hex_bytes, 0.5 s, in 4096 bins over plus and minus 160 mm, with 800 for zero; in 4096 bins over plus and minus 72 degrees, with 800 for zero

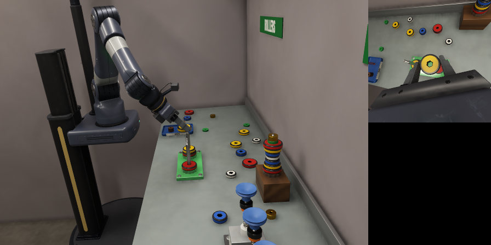R -34 387 974, 60 76 23, 35 0 -94, 50. Base. Camera 580, -3 36 93, 100 9 0

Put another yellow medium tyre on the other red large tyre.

7AA8798607F27FB80F9CB800800800
